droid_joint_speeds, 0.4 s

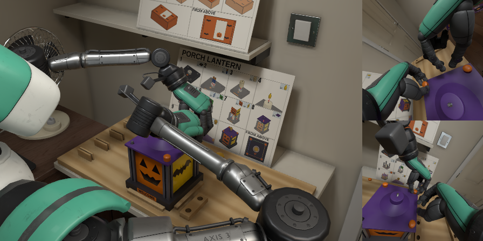R joints 93 47 -78 133 -138 91 -79, 479 -67 1048, 29 23 -93, 93 -28 22, 7, tips 15 33 124, 24 54 126, 7 57 125, -10 40 66, -21 39 60. L joints 107 20 -96 71 120 -59 -35, 563 -51 1020, 0 -1 -100, -18 98 -1, 9, tips 19 -35 124, 24 -60 126, 6 -57 124, -10 -43 56, -22 -42 51. Torso joints 242. Base. Camera -119 -508 1556, 69 51 -52, 59 -81 0

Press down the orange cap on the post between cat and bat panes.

[-0.08, -0.22, -0.13, -0.10, -0.25, 0.08, 0.25, 1.00, 0.000, 0.016, 0.000, 0.000, -0.003, -0.001, 0.000, -0.010, 0.000, 0.000, 0.000, 0.000, 0.000, 0.000, 0.000, 0.00, 0.00, 0.00, -0.01, 0.00, 0.00, 0.00, 1.00, 0.000, 0.000, 0.000, 0.000, 0.000, 0.000, 0.000, 0.000, 0.000, 0.000, 0.000, 0.000, 0.000, 0.000, 0.000, 0.000, 0.000, 0.000, 0.000]
